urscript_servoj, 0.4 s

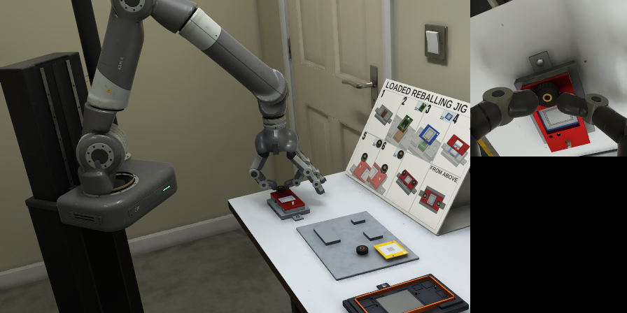R joints -36 17 -4 120 -11 50 -6, 439 243 46, 0 0 -100, 91 40 0, 17, tips 0 -22 158, 30 111 168, 0 18 160, -30 104 172. Torso joints 660. Base. Camera 1037 -916 644, -50 79 -35, 86 49 -13
servoj([-0.6336, 0.3038, -0.0717, 2.0873, -0.1985, 0.8746, -0.1033])
rq_move(227)
set_thumb([0.000, -0.022, 0.158])
set_index([0.030, 0.111, 0.168])
set_middle([0.000, 0.018, 0.160])
set_ring([-0.030, 0.104, 0.172])
set_torso([0.660])
set_base([0.000, 0.000, 0.0000])

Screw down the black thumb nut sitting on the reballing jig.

servoj([-0.7668, 0.3104, -0.2228, 2.0872, -0.1320, 0.8786, 0.6914])
rq_move(251)
set_thumb([0.000, -0.019, 0.156])
set_index([0.030, 0.112, 0.168])
set_middle([0.000, 0.014, 0.158])
set_ring([-0.030, 0.103, 0.172])
set_base([0.000, 0.000, 0.0001])
